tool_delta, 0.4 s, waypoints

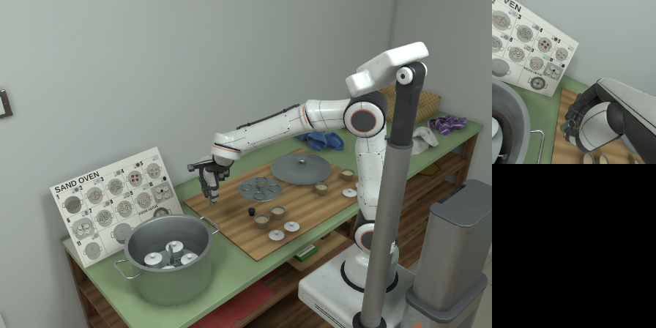R -139 897 1297, 0 100 2, -37 -2 93, 11, tips 22 48 176, 34 82 178, 9 79 177, -14 61 80, -31 59 72. Base. Camera 1110, -1 51 86, 100 2 0

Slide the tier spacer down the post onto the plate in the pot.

R638413477502500505489t501511497i498494498m500495498r500500499l501500500 B500500500
